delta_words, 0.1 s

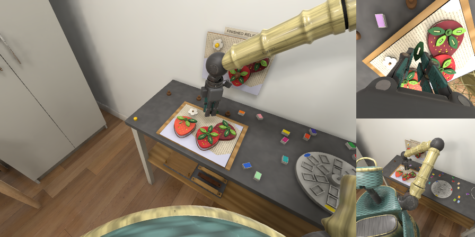R 147 524 556, 1 100 0, 12 0 -99, 20. Base. Head -8 46. Camera 612, 0 72 69, 100 0 0

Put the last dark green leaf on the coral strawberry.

R left 65 down 1 near 7 ccw 14 tipleft 1 close 6 B500500500
